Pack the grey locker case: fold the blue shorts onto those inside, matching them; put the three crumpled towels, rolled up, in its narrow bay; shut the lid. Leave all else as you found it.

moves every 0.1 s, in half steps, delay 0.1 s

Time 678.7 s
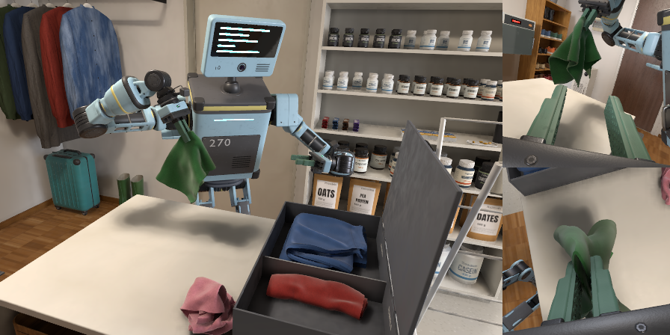C520 R450571518548586483467500406011e357562539 L541596547403487478477500597040e602620634

R552498485498490501500 B494494475
R554500484500490500500 B494494475
R552500485499490498500 B495495475
R550500486497490499500 B495495476
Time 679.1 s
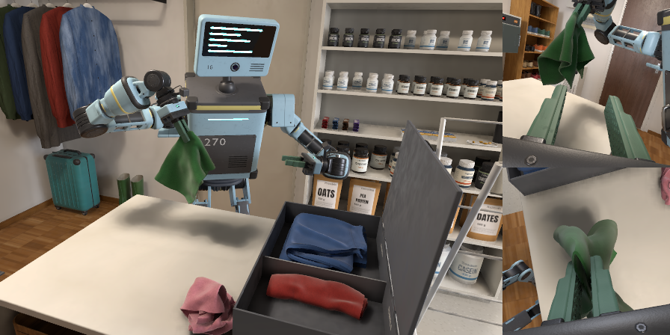C520 R450571518547586484468500405011e357562540 L532596544402487485485500599040e599620626

R553500487500490500500 B494494476
R553498487500490500500 B494494476
R548498486498490501500 B495495476
R548500486498490501500 B495495476
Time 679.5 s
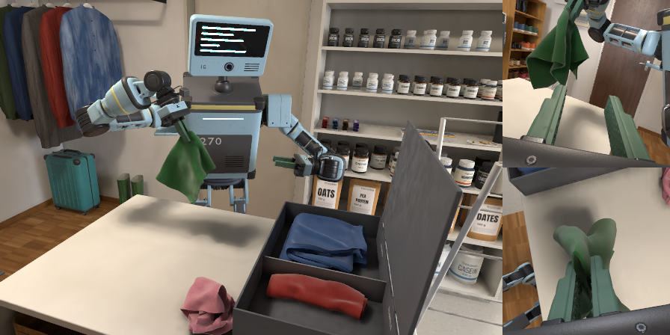C520 R450571518548586483468500405011e358562543 L522596542401487493492500600040e595620618

R552500485500490500500 B494494476
R548498486499490498500e541494476 B494494477
R544498488499492498500e537492479 B495495478
R546500487500492500500e537492479 B495495478
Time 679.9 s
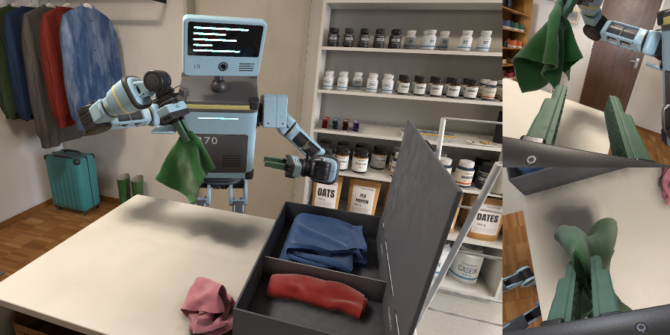C520 R449571518548586483468500405011e358561547 L513596540401487500500500600040e591620611

R548500486498490501500 B495495478
R544502488498490501500 B495495478
R542498488499492498500 B495495479
R544500488499492498500 B495495479
